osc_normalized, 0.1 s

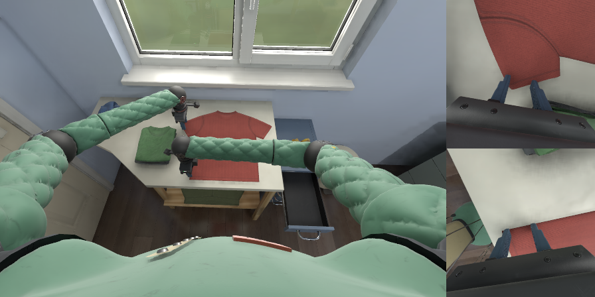R 537 158 801, 1 0 -100, 100 -4 1, 42. L 821 217 801, 0 0 -100, -100 4 0, 42. Base. Head 0 57. Camera 135 3 1637, 53 0 -85, 0 -100 0

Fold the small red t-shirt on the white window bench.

[0.000, 0.000, -0.013, 0.000, 0.000, 0.000, 0.23, 0.000, 0.000, -0.007, 0.000, 0.000, 0.000, 0.24, 0.000, 0.000, 0.000, 0.000, 0.000]
